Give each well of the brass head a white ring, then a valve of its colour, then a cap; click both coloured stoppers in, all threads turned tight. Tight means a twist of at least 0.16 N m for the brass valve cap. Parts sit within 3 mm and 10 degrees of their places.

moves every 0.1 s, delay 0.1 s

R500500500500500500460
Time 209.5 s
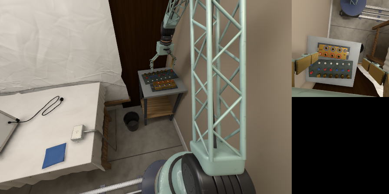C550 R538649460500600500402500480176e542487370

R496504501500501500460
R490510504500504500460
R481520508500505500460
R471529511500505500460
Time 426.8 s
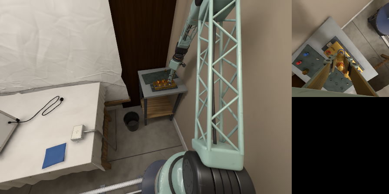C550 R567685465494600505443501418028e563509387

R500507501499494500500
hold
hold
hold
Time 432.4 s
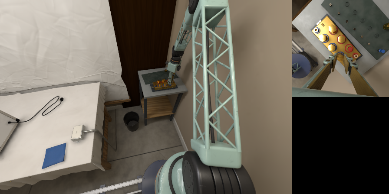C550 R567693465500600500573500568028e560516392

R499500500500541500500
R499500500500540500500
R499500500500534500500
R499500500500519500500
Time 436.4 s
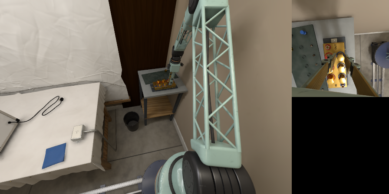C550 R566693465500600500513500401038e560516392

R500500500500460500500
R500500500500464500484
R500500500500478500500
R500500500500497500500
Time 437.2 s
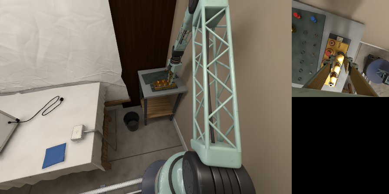C550 R566693465500600500520500402028e560516392

R500500500500541500490
R500500500500541500500
R500500500500540500500
R500500500500540500500
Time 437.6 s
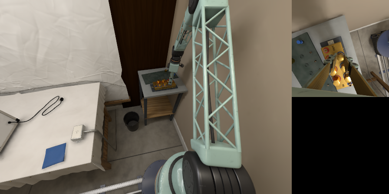C550 R566693465500600500460500408028e560516392

R500500500500541500500
R500500499500541500500
R500500499500541500500
R500500499500541500500
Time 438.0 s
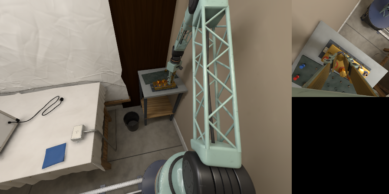C550 R566693465500600500414500449028e560516392

R500500499500541500500
R500500499500540500500
R500500499500541500500
R499500499500541500500
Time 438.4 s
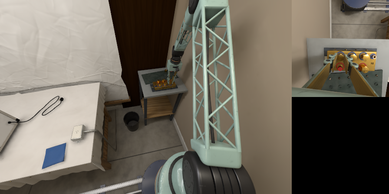C550 R567693466500600500400500508028e560516392

R499500499500541500500
R499500499500540500500
R499500499500540500500
R499500499500541500500
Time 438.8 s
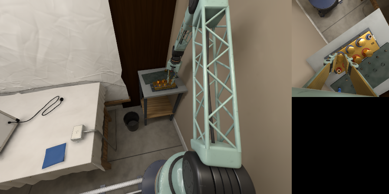C550 R567693466500600500423500564028e560516392

R499500499500541500500
R499500499500541500500
R499500499500541500500
R499500500500540500500
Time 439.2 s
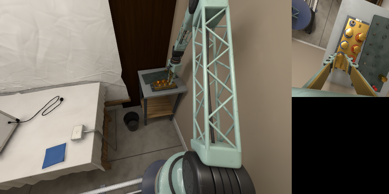C550 R567693465500600500475500597028e560516392

R499500500500540500500
R499500500500541500500
R499500500500541500500
R499500500500541500500
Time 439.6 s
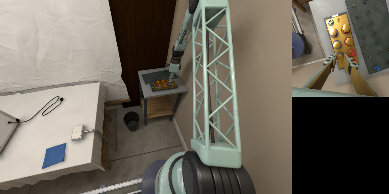C550 R567693465500600500536500593028e560516392

R499500500500541500500
R499500500500540500500
R499500500500540500500
R499500500500541500500
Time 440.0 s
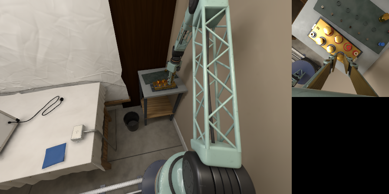C550 R567693465500600500583500555028e560516392

R499500500500541500500
R499500500500533500500
R499500500500517500500
hold
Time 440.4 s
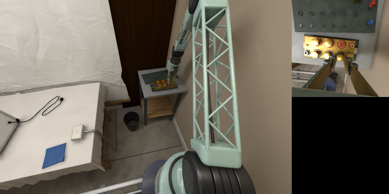C550 R567693465500600500599500512028e560516392

hold
R499500500500498500510
R499500500500493500500
R499500500500480500500
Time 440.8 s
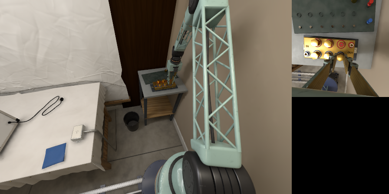C550 R566693465500600500599500516037e560516392

R500500500500467500500
R501500500500460500500
R500500500500459500500
R500500500500460500500
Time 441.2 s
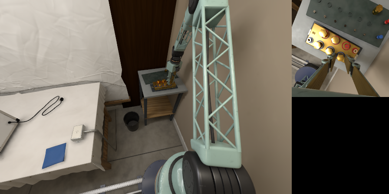C550 R566693465500600500575500566038e560516392

R500500500500460500500
R500500500500460500500
R500500500500460500500
R500500500500460500500
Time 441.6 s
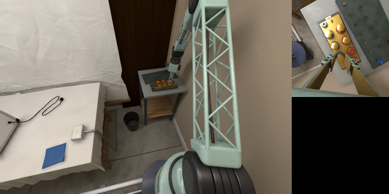C550 R566693465500600500524500597038e560516392

R500500500500460500500
R500500500500460500500
R500500500500460500500
R500500500500459500500
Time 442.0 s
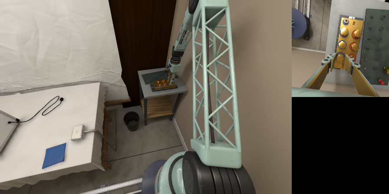C550 R566693465500600500464500593038e560516392

R500500500500459500500
R500500500500460500500
R500500500500460500500
R500500500500460500500
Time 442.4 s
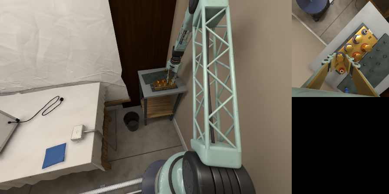C550 R566693465500600500417500556038e560516392

R500500500500460500500
R500500500500460499500
R500500500500460499500
R500500500500460500500
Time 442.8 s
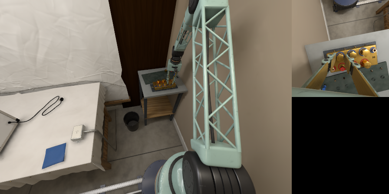C550 R566693465500600500400500498038e560516392

R500500500500460500500
R500500500500460500500
R500500500500459500500
R500500500500460500500
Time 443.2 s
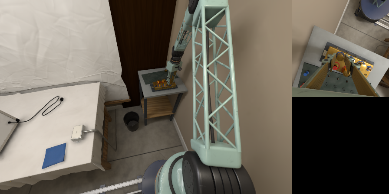C550 R566693465500600500420500440038e560516392

R500500500500460500500
R500500500500460500500
R500500500500460500500
R500500500500460500500
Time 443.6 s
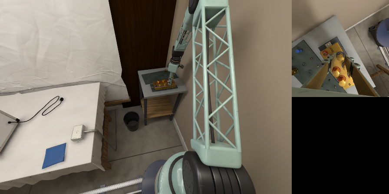C550 R566693465500600500468500405038e560516392

R500500500500460500500
R500500500500460500500
R500501500500460500500
R500500500500460500500
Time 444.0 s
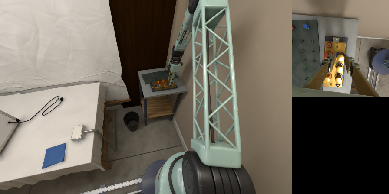C550 R566693465500600500528500404038e560516392

R500500500500464500484
R500500500500478500500
R500500500500496500500
R500500500500518500500
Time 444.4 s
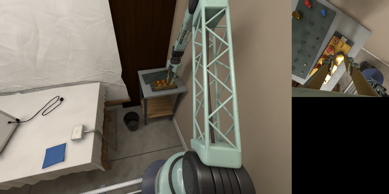C550 R566693465500600500558500419029e560516392

R500500500500535500500
R500500500500541500500
R500500500500541500500
R500500500500541500490
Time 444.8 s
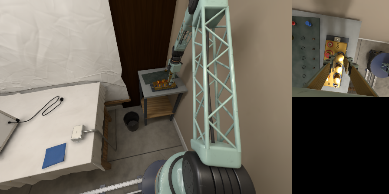C550 R566693465500600500506500400028e560516392

R500500500500541500500
R500500500500541500500
R500500500500541500500
R500500499500541500500
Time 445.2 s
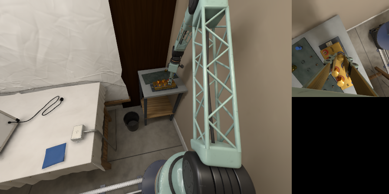C550 R566693466500600500447500415028e560516392

R500500499500541500500
R500500499500541500500
R500500499500540500500
R500500499500540500500
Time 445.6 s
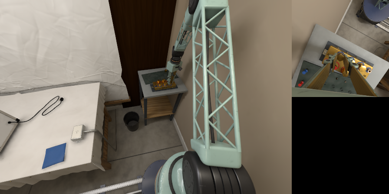C550 R566693466500600500407500462028e560516392

R500500499500540500500
R500500499500541500500
R499500499500541500500
R499500499500541500500
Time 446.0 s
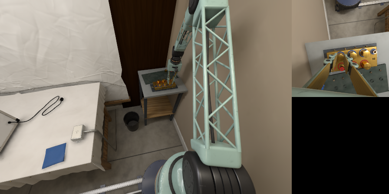C550 R567693466500600500403500523028e560516392

R499500499500541500500
R499500499500541500500
R499500499500541500500
R499500499500540500500
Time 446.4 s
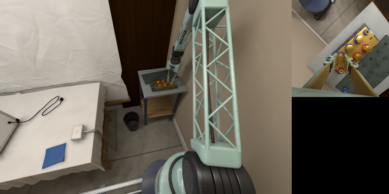C550 R567693466500600500434500575028e560516392

R499500499500540500500
R499500499500541500500
R499500499500541500500
R499500500500540500500
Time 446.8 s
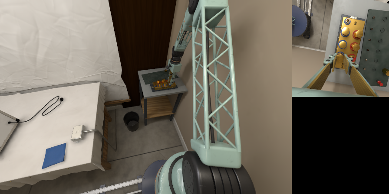C550 R567693465500600500490500599028e560516392

R499500500500541500500
R499500500500541500500
R499500500500540500500
R499500500500540500500
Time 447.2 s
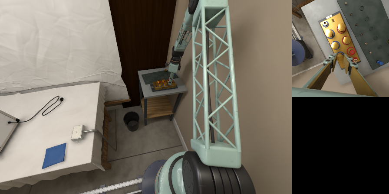C550 R567693465500600500549500587028e560516392

R499500500500541500500
R499500500500541500500
R499500500500541500500
R499500500500540500500
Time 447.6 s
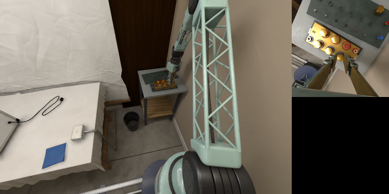C550 R567693465500600500591500542028e560516392

R499500501500533500500
R499500501500517500500
hold
hold
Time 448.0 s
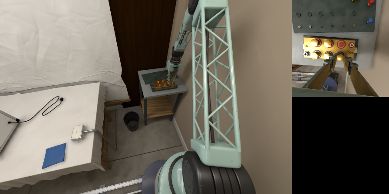C550 R567693465500600500599500512028e560516392

R500500500500500500500
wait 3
R499500500500498500510
R499500501500493500500
R499500501500480500500
R500500500500467500500
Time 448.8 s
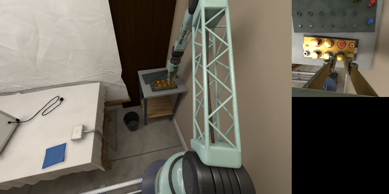C550 R566693465500600500598500520037e560516393

R500500500500460500500
R500500500500459500500
R500500500500460500500
R500500500500460500500
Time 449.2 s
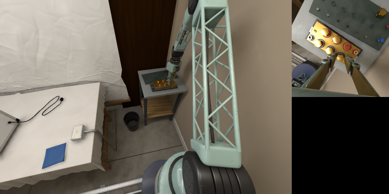C550 R566693465500600500570500571038e560516392

R500500500500460500500
R500500500500460500500
R500500500500460500500
R500500500500459500500
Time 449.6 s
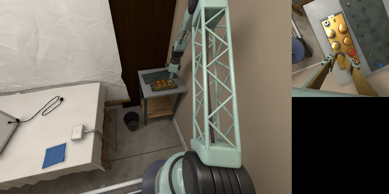C550 R566693465500600500516500599038e560516392

R500500500499460500500
R500500499499460500500
R500500500500460500500
R500500500500460500500
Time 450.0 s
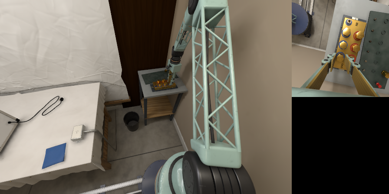C550 R566693465500600500456500590038e560516392

R500500500500460500500
R500500500500460500500
R501500500500460500500
R500500500500460500500
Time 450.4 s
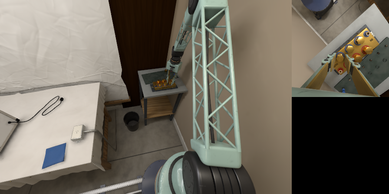C550 R566693465500600500413500549038e560516392

R500500500500460500500
R500500500500460500500
R500500500500460500500
R500500500500460500500
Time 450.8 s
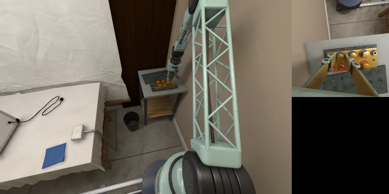C550 R566693465500600500401500490038e560516392

R500500500500460500500
R500500500500460500500
R500500500500460500500
R500500500500460500500
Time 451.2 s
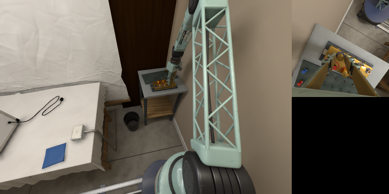C550 R566693465500600500424500435038e560516392

R500500500500460500500
R500500500500460500500
R500500500500459500500
R500500500500459500500
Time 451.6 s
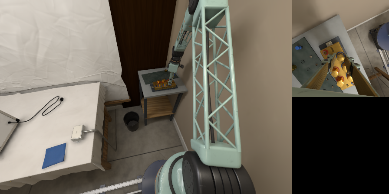C550 R566693465500600500476500403038e560516392

R500500500500460500500
R500500500500460500500
R500500500500460500500
R500500500500465500484
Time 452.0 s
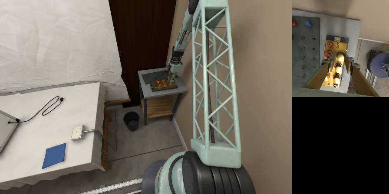C550 R566693465500600500536500407038e560516392

R500500500500478500500
R500500500500496500500
R500500500500518500500
R500500500500534500500
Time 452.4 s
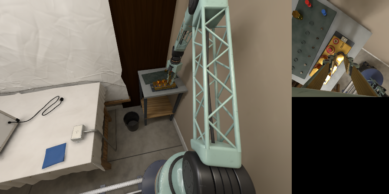C550 R566693465500600500555500417028e560516392

R500500500500540500500
R500500500500540500500
R500500500500540500490
R500500500500540500500
